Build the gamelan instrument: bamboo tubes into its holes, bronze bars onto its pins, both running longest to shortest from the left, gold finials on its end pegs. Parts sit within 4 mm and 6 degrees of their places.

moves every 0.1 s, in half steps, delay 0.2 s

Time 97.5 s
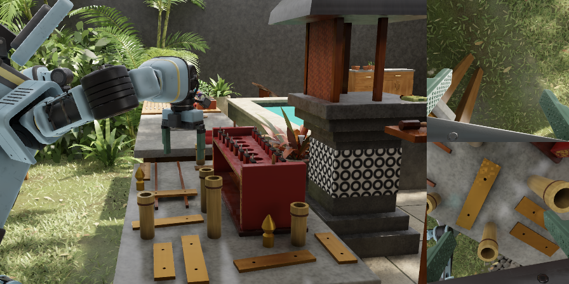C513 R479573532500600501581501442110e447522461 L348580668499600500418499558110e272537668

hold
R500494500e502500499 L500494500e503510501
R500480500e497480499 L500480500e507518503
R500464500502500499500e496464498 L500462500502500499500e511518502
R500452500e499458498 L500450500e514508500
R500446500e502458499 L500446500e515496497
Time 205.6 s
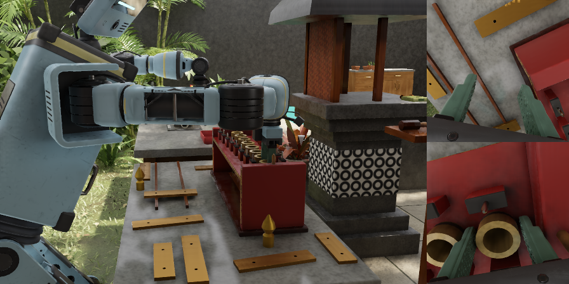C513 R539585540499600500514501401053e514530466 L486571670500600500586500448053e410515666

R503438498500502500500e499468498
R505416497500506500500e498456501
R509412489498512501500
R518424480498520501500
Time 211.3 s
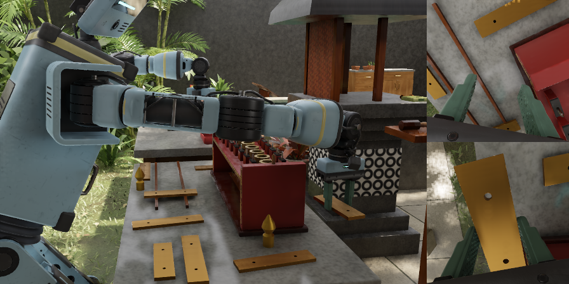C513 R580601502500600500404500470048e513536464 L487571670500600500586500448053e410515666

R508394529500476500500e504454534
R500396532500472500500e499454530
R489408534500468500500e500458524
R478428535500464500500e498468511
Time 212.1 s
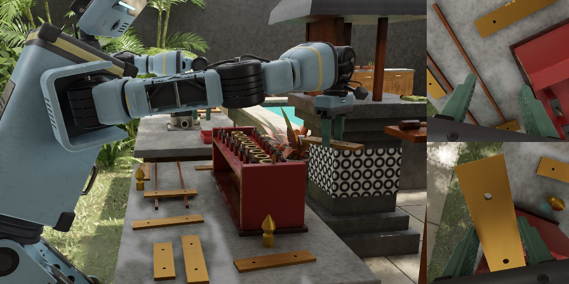C513 R576561516500600500429500429048e514519473 L487570670500600500586500448053e410515666

R447494532500462500500
R447498532501464502500
R447496532501464502500
R447496529500464500500
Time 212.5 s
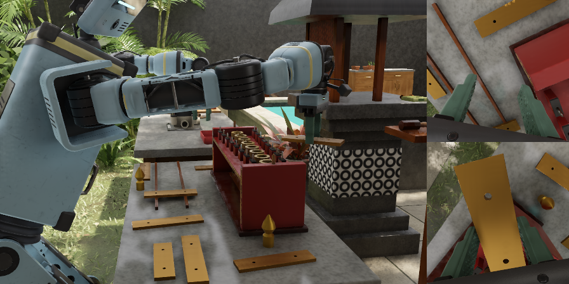C513 R565561524501600500453500412048e513518467 L487571670500600500586500448053e410515666

R446494530500464500500
R447496532500464500500
R447498532500464500500e499498498
R447498532501462502500e501496504
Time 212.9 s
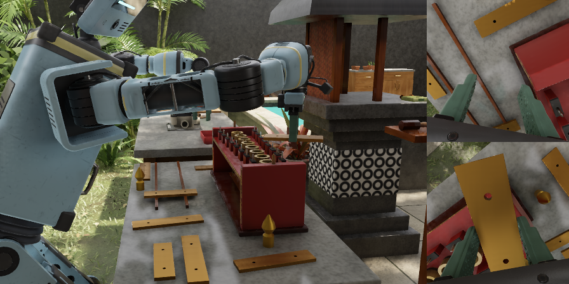C513 R554561530500600500479500402048e513519465 L487571670500600500586500448053e410515666

R450502530501466502500e501498504
R457512525500470500500e502504506
R468524517500478500500e501508502
R484528511500488500500
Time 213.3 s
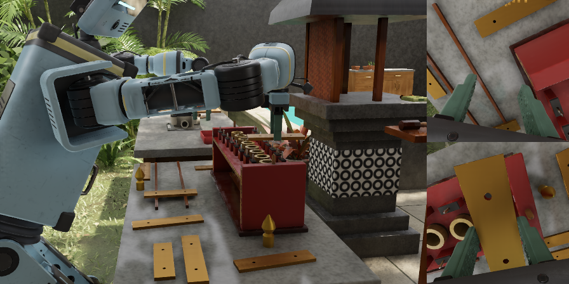C513 R544561537500600500503500400048e513519466 L487571670500600500586500448053e410515666

R493522505
R498508501
hold
hold
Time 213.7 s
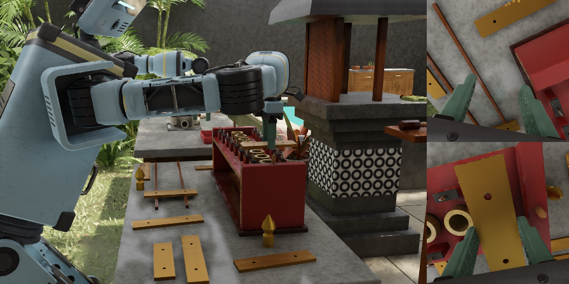C513 R540568539500600500514500401048e513521466 L487571670500600500586500448053e410515666

hold
R498508501
R497520502
R496524501
R498518501502500499500
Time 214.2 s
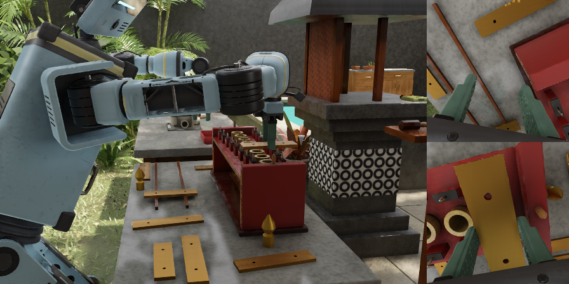C513 R540568539500600500514500401048e513522466 L487571670500600500586500448053e410515666

R500516500
R499516498
R500516500
R500516500
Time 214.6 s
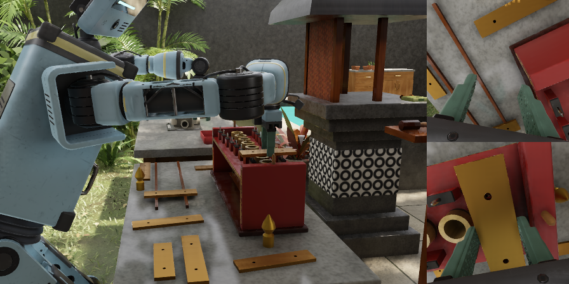C513 R539574540501600500514500401048e513524466 L487571670500600500586500448053e410515666

R500510500
hold
hold
hold
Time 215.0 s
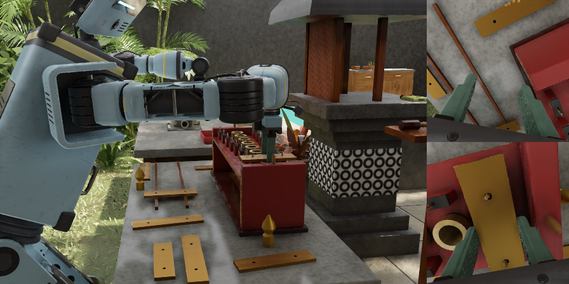C513 R539578540501600500514500401048e513526466 L487571670500600500586500448053e410515666

R499502498501500502510
R499502498501500502506
R500502500500500500500
hold
R500492500
